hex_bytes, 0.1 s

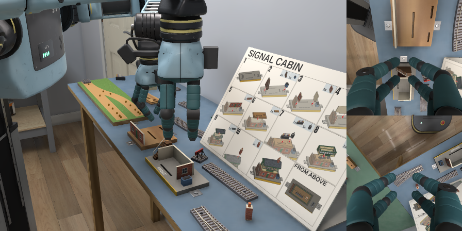R 10 218 494, 0 100 0, 5 0 100, 27, tips 19 -22 131, 19 22 131, -19 22 131, -19 -22 131. L -53 335 842, 1 100 -1, 89 -1 45, 14, tips 19 15 131, 19 -15 131, -19 -15 131, -19 15 131. Base. Camera 1310, 0 38 93, 100 1 0

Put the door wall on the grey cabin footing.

800800800800800800C268008008008008008008008008008008008008E97CA852800800800DEA800800800800800800800800800800800800800800800
